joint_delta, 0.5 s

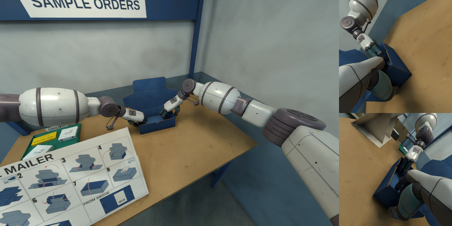R joints 101 26 -80 74 107 -64 -76, 812 31 42, 19 9 -98, -35 94 2, 46, tips 22 26 153, 30 94 155, 6 90 154. L joints 126 58 -121 106 87 -24 -31, 738 234 25, 33 10 -94, -30 95 0, 3, tips 21 -49 152, 30 -73 152, 6 -72 153. Torso joints 425. Base. Head 3 40. Camera 224 4 567, 77 4 -64, 5 -100 0

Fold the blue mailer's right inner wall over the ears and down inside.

R512466481428533444492491t500505499i500493500m500499500 L497496498496500501499497t503473488i499513495m500508497 B500500500
